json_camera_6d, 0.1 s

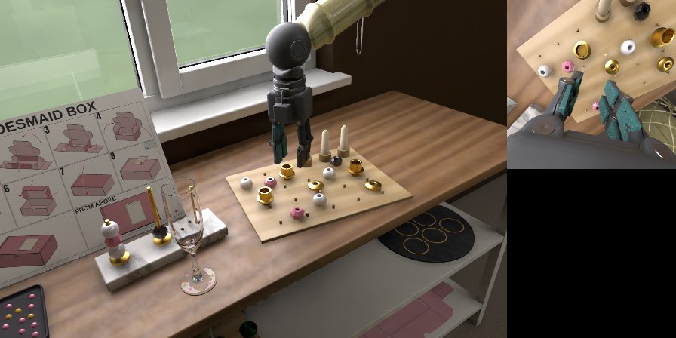R 84 -34 854, 8 86 51, 89 17 -42, 40. Camera 1286, -8 -86 -51
{"arm": {"position": [0.084, -0.034, 0.854], "rotation": [0.446, -0.487, 0.751, 0.891, 0.166, -0.422], "gripper": 0.040}}

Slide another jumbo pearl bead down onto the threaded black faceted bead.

{"arm": {"position": [0.118, -0.036, 0.875], "rotation": [0.580, -0.455, 0.676, 0.810, 0.240, -0.534], "gripper": 0.040}}
